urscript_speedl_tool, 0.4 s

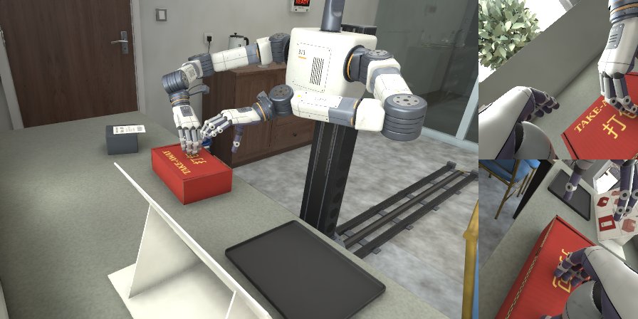R -133 473 1050, 0 100 -1, 49 -1 -87, 58, tips 15 11 125, 21 82 125, 4 85 126, -12 83 122, -27 84 110. L -35 397 926, -44 89 -12, 86 45 24, 93, tips 15 8 124, 21 -100 126, 4 -101 125, -12 -102 122, -28 -99 105. Base. Camera 1366, 3 44 90, 100 -6 0

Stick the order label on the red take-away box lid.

speedl(in_tool([-0.004, -0.070, -0.088, -0.25, -0.12, 0.47]), a=5) # right
rq_move(149) # right
set_thumb([0.001, 0.013, -0.002]) # right
set_index([0.000, -0.009, -0.001]) # right
set_middle([0.000, -0.008, -0.002]) # right
set_ring([0.000, -0.005, 0.000]) # right
set_little([0.000, -0.006, -0.001]) # right
speedl(in_tool([-0.011, -0.020, 0.018, -0.13, 0.06, 0.26]), a=5) # left
rq_move(109) # left
set_thumb([0.000, -0.040, 0.001]) # left
set_index([0.000, 0.041, 0.001]) # left
set_middle([0.000, 0.035, 0.000]) # left
set_ring([0.000, 0.036, 0.000]) # left
set_little([0.000, 0.037, 0.005]) # left
set_base([0.000, 0.000, 0.000])
